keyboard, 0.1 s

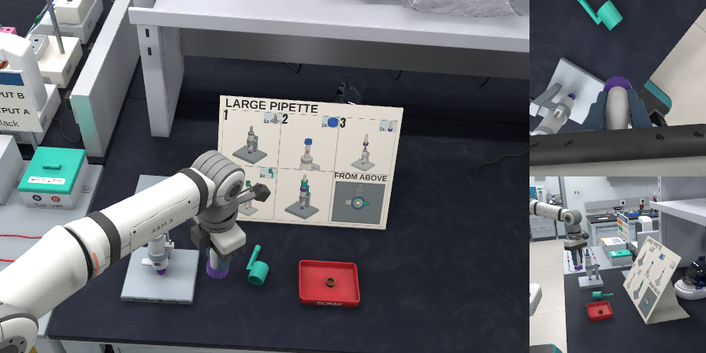R -38 801 537, 0 100 0, 60 0 -80, 26. Camera 977, 5 73 68, 100 -6 0

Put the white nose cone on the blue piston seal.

> a13 r18 w7 q2 x25
